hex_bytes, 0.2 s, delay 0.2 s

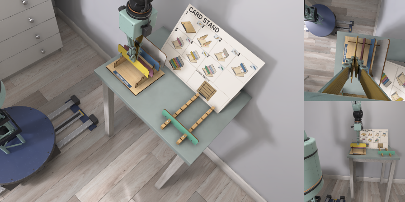R 36 814 695, 0 100 -1, 71 0 70, 3. Base. Camera 947, 12 86 50, 99 -14 0

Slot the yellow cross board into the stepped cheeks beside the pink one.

8027FE80C800800800FFF800800800
